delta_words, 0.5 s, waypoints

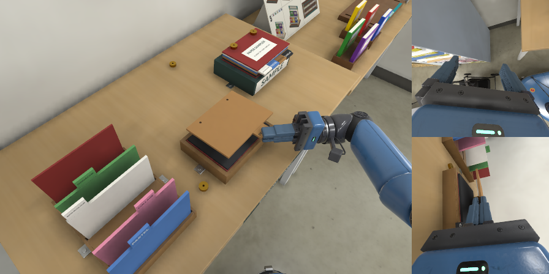R 156 508 382, -100 4 -7, -5 -100 5, 5. L -178 370 -219, -64 76 10, 69 51 51, 94. Base. Camera 611, 1 81 59, 100 -2 0

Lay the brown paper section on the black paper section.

R right 1 down 7 tipaway 1 close 5 L right 0 B500500500
